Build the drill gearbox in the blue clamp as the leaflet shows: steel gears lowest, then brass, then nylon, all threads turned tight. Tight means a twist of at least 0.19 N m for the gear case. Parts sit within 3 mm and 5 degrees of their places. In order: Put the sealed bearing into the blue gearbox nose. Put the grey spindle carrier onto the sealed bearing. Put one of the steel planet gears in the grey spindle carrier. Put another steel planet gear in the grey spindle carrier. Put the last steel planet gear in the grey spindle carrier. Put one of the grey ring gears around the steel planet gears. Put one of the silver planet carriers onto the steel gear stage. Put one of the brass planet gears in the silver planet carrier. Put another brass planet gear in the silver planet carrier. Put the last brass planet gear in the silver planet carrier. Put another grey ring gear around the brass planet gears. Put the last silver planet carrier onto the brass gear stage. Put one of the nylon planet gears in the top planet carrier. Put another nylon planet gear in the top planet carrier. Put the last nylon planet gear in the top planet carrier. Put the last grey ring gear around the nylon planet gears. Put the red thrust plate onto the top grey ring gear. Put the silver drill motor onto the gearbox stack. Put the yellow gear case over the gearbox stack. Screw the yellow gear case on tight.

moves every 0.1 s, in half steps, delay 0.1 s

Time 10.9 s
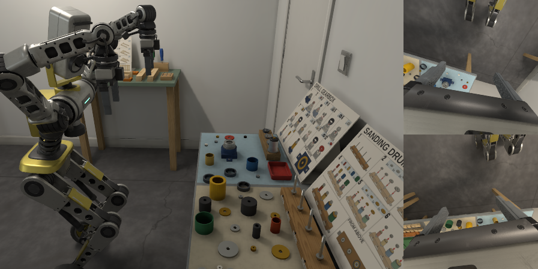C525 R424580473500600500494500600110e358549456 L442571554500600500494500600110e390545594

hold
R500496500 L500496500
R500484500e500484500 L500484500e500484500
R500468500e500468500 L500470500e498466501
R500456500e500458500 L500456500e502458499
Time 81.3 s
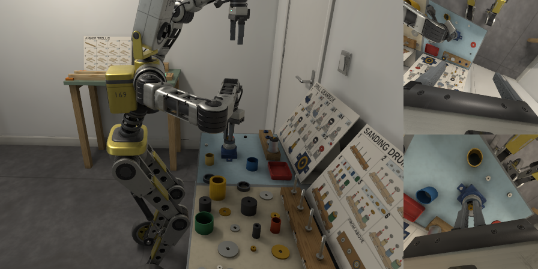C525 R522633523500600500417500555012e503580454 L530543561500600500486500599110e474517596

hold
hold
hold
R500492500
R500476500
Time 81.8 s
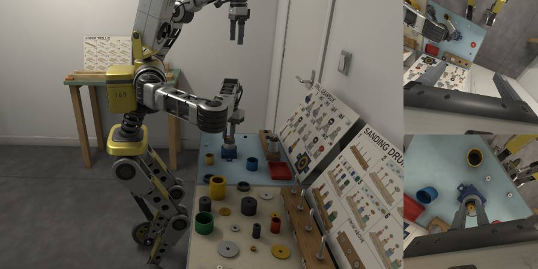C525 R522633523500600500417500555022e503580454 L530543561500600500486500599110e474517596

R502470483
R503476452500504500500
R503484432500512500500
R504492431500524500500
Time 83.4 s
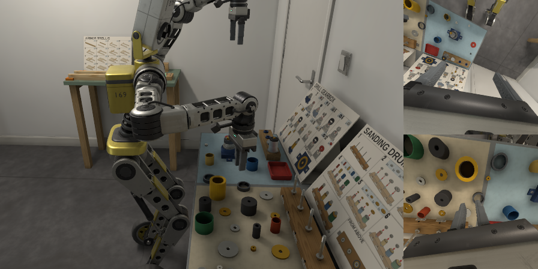C525 R526626456500600501476499597022e458575431 L530543561500600500486500599110e474517596

R507500395497534499500e489504497
R507500395500534500500e496502498
R506500393500534500500e504500500
R507500395498534501500e514502501
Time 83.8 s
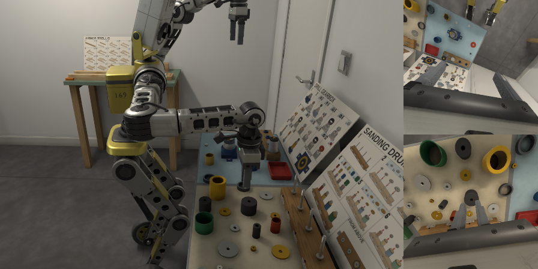C525 R527626433500600501500499600022e455575431 L530543561500600500486500599110e474517596

R506504402498534501500
R506506414497536499500
R507512423497532499500
R507522427497526499500
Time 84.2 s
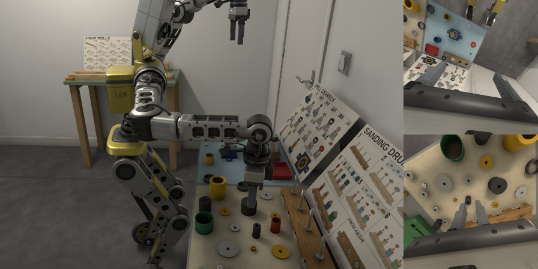C525 R528627412500600501526499597022e459576431 L530543561500600500486500599110e474517596

R506536437500518500500
R506548453
R505548472
R502536487
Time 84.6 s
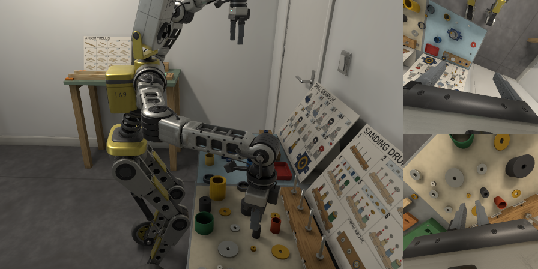C525 R529633399500600501539499592022e466577433 L530543561500600500486500599110e474517596

R501522497
R500512500
R500506500
hold
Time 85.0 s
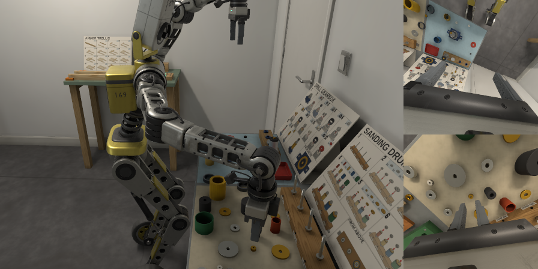C525 R529640397500600501539500592022e468578433 L530542561500600500486500599110e474517596

hold
hold
R501522502
R501542502
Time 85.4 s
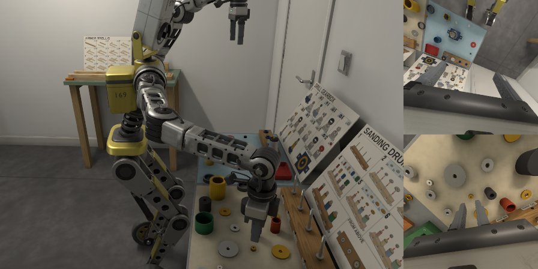C525 R529640396500600500539500592022e468578433 L530543561500600500486500599110e474517596

R501548502
R501542502
R500532500
R500522500
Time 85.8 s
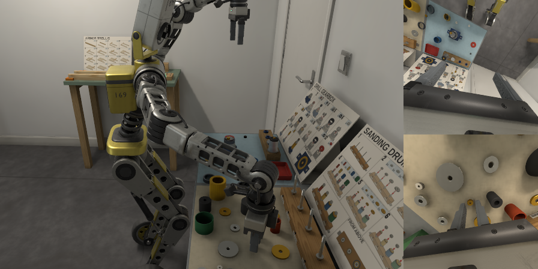C525 R529650397500600500539500592022e469580434 L530543561500600500486500599110e474517596

R500512500
hold
hold
hold
R500500500499500498478
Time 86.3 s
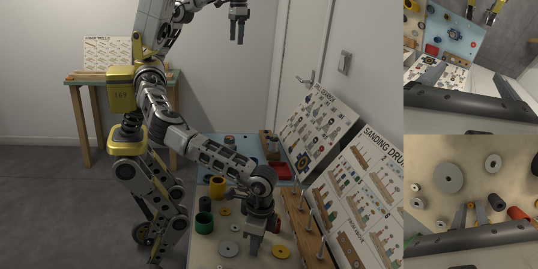C525 R529652397500600500539500592022e470580434 L530543561500600500486500599110e474517596

hold
hold
hold
R500492500
R500476500
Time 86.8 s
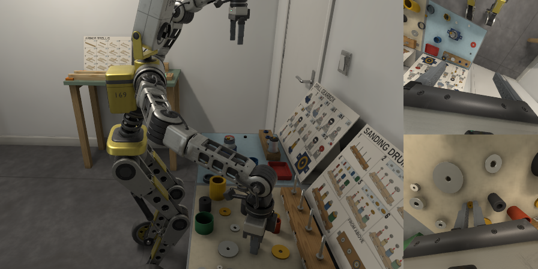C525 R530652397501600500539500592012e470580434 L530543561500600500486500599110e474517596

R500450500
R499424503
R499410519
R500408541
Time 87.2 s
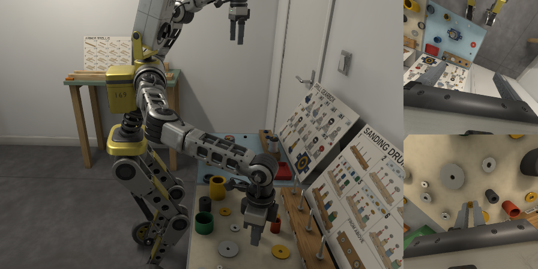C525 R529645397501600500539500592012e467578433 L530543561500600500486500599110e474517596

R499424567501496502500
R499452591501492502500
R499478607501490502500
R498494614501490502500
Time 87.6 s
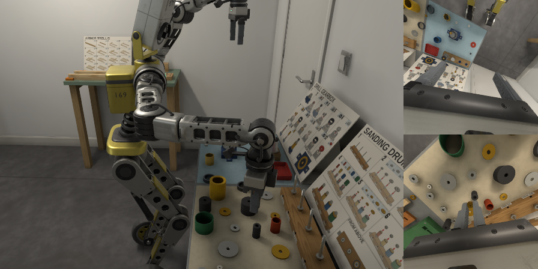C525 R529626410501600500536500593012e460575432 L530543561500600500486500599110e474517596

R497502617503490501500
R497504617503490501500e496504498
R499502616503492501500e506506499
R499502616501492502500e517504502
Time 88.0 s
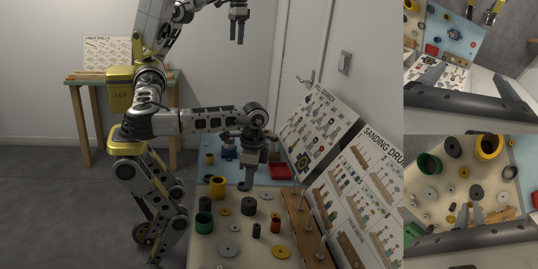C525 R529625434500600499529501596012e457575431 L530542561500600500486500599110e474517596

R500502617501490502500
R497504617503490501500
R498504614503492501500
R498502614502492499500
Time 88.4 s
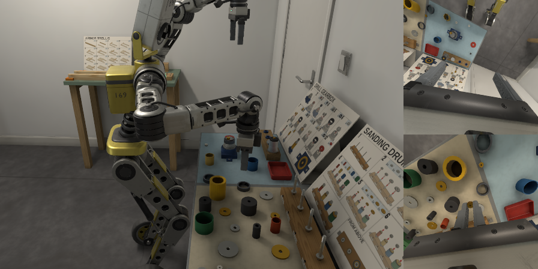C525 R529626459500600499523501597012e462576432 L530543561500600500486500599110e474517596

R498502614500490500500e560500516 Le500498500
R498502614501490502500
R500500613503492501500
R498502614503492501500
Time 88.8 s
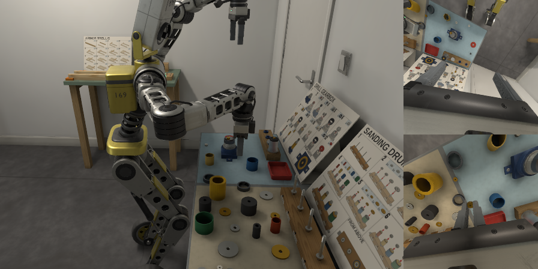C525 R529626483500600499517501599012e475576435 L530543561500600500486500599110e474517596

R498502614500492500500
R497502612500490500500
R498502605502492499500
R500500592502494499500
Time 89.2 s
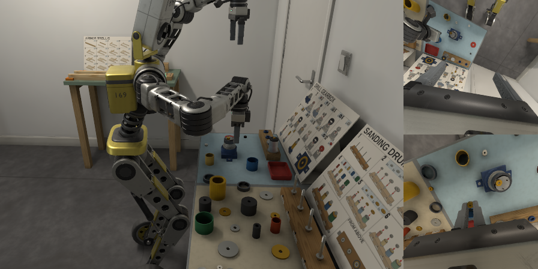C525 R528626508500600499510501599012e493578445 L530543561500600500486500599110e474517596

R499500572500494500500e553494548
R499500547
R500500528
R501500513
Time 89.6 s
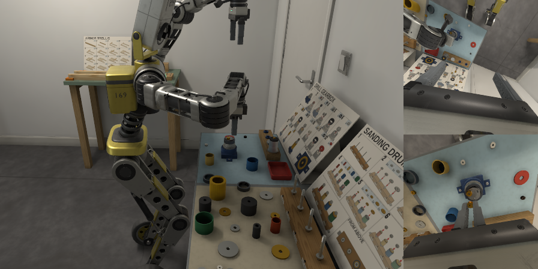C525 R528627524500600499506501600012e505577456 L530543561500600500486500599110e474517596

R501500506502498499500
hold
hold
R500514500
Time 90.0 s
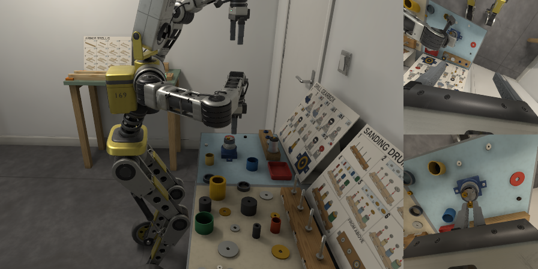C525 R528627526500600500506500600012e506577457 L530543561500600500486500599110e474517596

R500524500
R500522500
R500514500
R500514500
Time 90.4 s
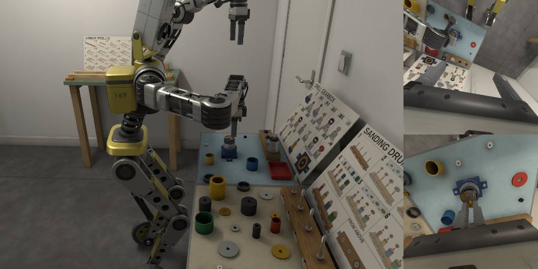C525 R528630526500600500506500600012e506579457 L530543561500600500486500599110e474517596

R500514500
hold
R500502500
hold
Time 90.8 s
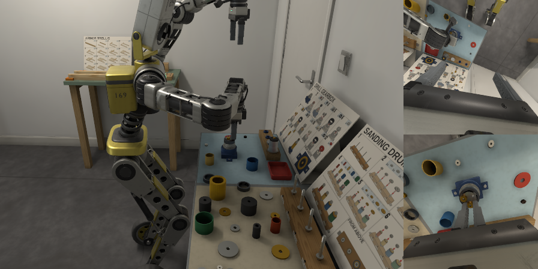C525 R528633526500600500506500600012e506580457 L530543561500600500486500599110e474517596

hold
R500500500500500500510
hold
hold
hold
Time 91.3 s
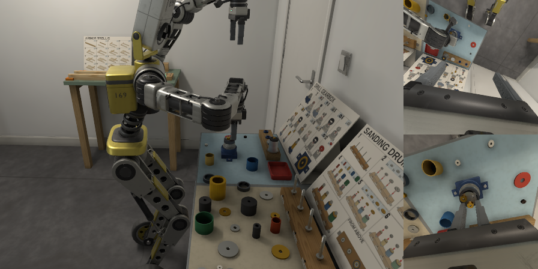C525 R528633526500600500506500600022e506580457 L530543561500600500486500599110e474517596

R500492500
R500476500
R495470482500502500500
R485474449498504501500
R478484421500506500500
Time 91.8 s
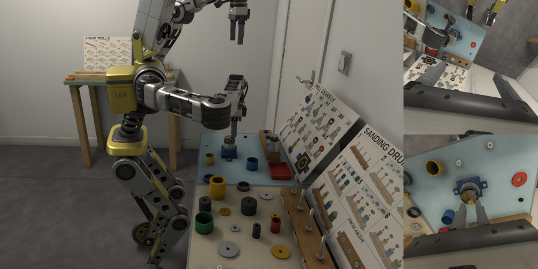C525 R528629524501600500506500600022e505578456 L530543561500600500486500599110e474517596

R474492406500508500500
R471500401501510502500
R470500399501510502500
R470500399498510501500
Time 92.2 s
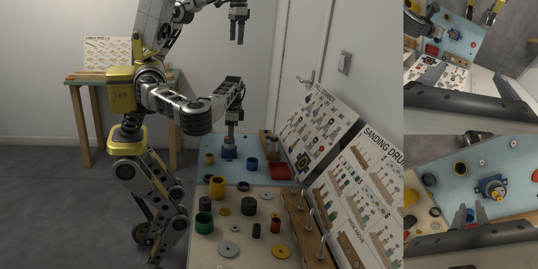C525 R522627505500600501512499599022e488578442 L530543561500600500486500599110e474517596

R470500399498510501500
R472510403498510501500
R474526406500510500500
R481540426
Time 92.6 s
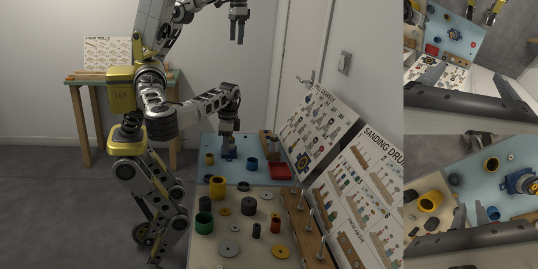C525 R516627484500600500519500598022e465577433 L530543561500600500486500599110e474517596

R488550454
R494548478
R498536492498502501500
R499520498
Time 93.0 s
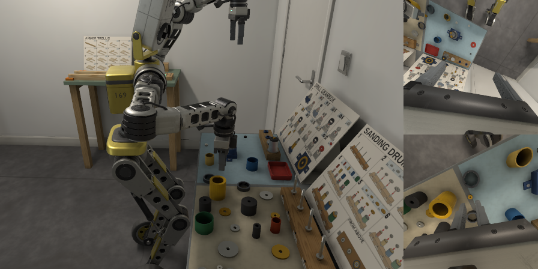C525 R513637473500600501521499598022e454575431 L530543561500600500486500599110e474517596

R500512500
R501506502
hold
hold
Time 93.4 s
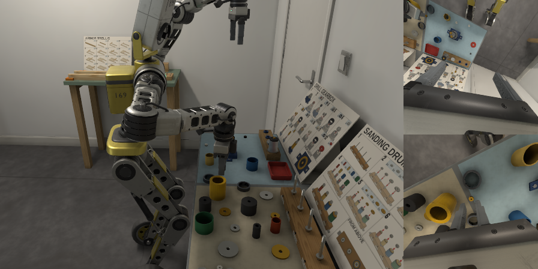C525 R513640473500600500523500597022e455575431 L530543561500600500486500599110e474517596

hold
R500522500
R500542500
R500548500
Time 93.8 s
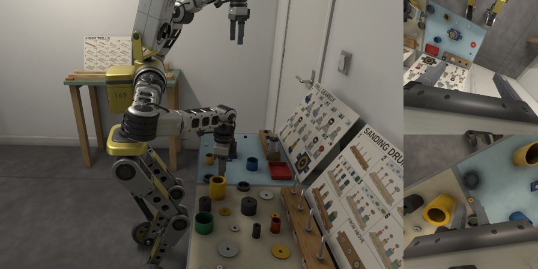C525 R513643473500600500522500597022e455576431 L530542561500600500486500599110e474517596

R501540502
R500532500
R500522500
R500512500
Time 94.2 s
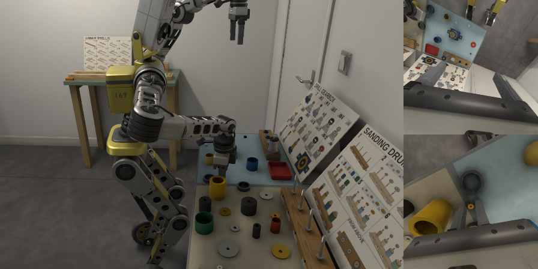C525 R513651473500600500523500597022e457576431 L530543561500600500486500599110e474517596

hold
hold
hold
R500500500500500500478
hold
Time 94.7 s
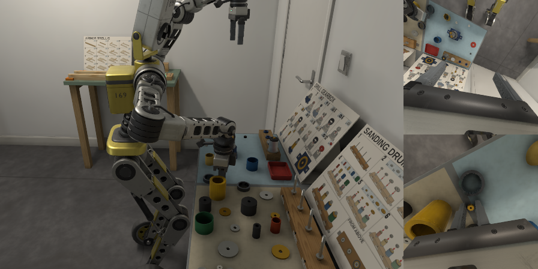C525 R513652473500600500522500597022e458576431 L530543561500600500486500599110e474517596

hold
hold
R500490500
R500476500
R500452500
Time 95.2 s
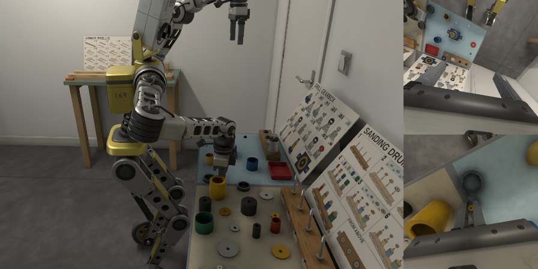C525 R513652473500600500523500597012e458576431 L530543561500600500486500599110e474517596

R501426502
R502412512
R505410529500504500500
R507426544500514500500
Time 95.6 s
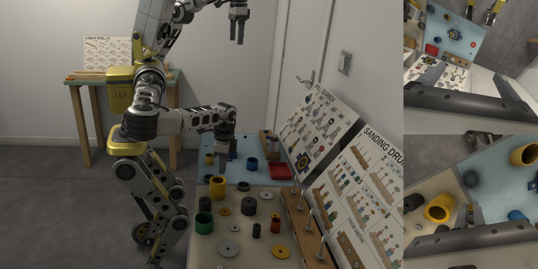C525 R513637474500600500523500597012e455575431 L530543561500600500486500599110e474517596

R509454552500526500500
R510478561500534500500
R513490571500538500500e576504516
R514496582501538502500e584500526 Le498492504
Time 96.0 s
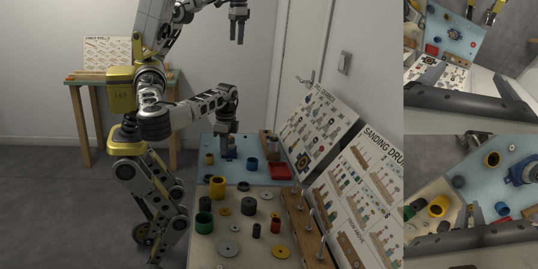C525 R515626484500600500539500592012e465576433 L530543561500600500486500599110e474517596

R514500586500538500500e590500532
R514502584500538500500e586502538
R514504584502538499500e583502545
R514502584502540499500
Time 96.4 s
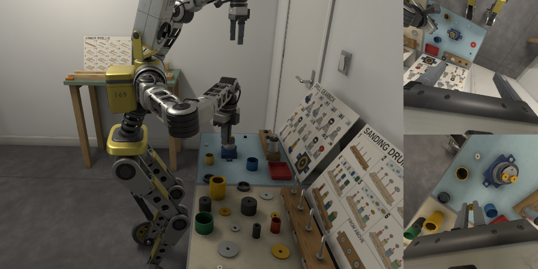C525 R518626502500600499563501578012e484577439 L530543561500600500486500599110e474516596

R516502585500540500500
R515502579500536500500
R511504567502530499500
R506502552502524499500
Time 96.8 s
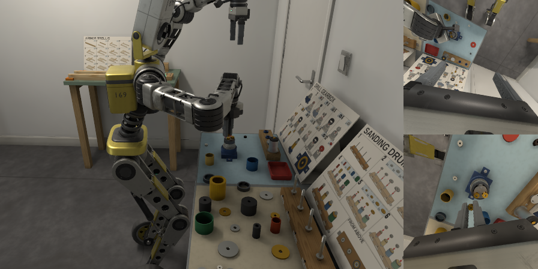C525 R521626518500600499580501560012e501577452 L530543561500600500486500599110e474517596

R505500534502516499500
R504500519500508500500
R501500511500504500500
hold
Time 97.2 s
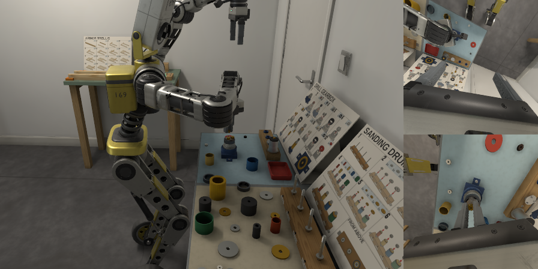C525 R522627528500600500589500546012e507578458 L530543561500600500486500599110e474517596

R501500502
hold
hold
R500512500
R498524501
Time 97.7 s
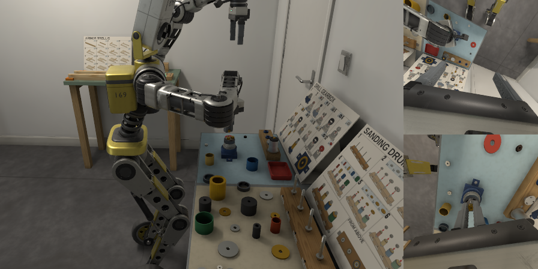C525 R523627529500600500589500545012e507578459 L530543561500600500486500599110e474517596

R498522501
R500514500
R500512500
R500514500
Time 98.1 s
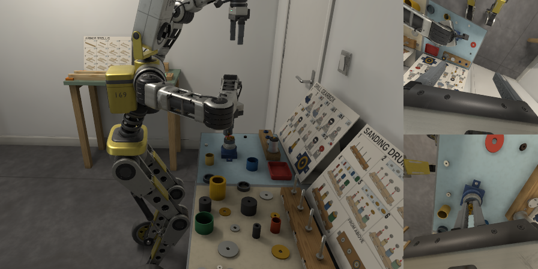C525 R522631529500600500589500546012e507580459 L530543561500600500486500599110e474517596

hold
hold
R500500500
hold
R500500500500500500540
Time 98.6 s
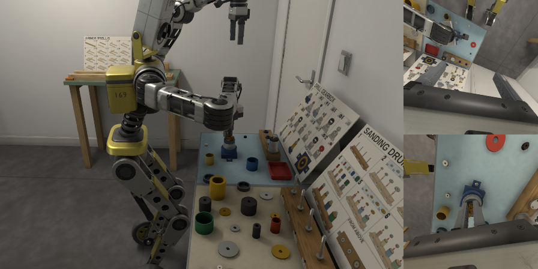C525 R522633529500600500589500545012e507581459 L530543561500600500486500599110e474517596

R500500500500500500540
R500500500500500500540
R500500500500500500513
hold
